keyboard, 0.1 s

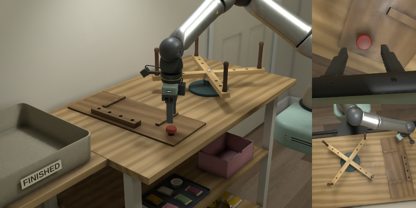R 41 605 1256, 0 100 0, 16 0 99, 60. Base. Camera 687, -1 41 91, 100 2 0

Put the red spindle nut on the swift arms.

> f10
